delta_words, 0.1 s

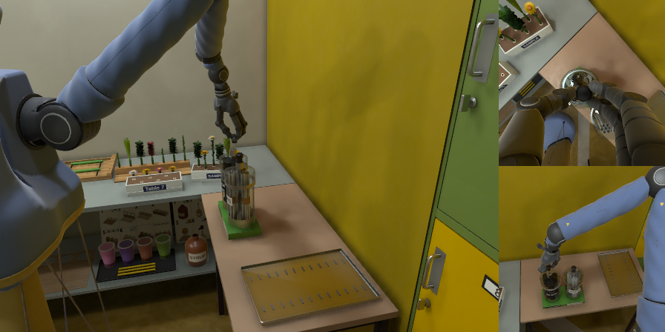R -77 476 1440, 16 97 19, 82 -2 -57, 18, tips 0 -20 176, 15 21 177, -15 20 178. Base. Camera 1603, -1 39 92, 100 2 0

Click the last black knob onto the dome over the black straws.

R left 4 near 2 tipaway 0 close 15t500520491i500483494m500483493 B500500500
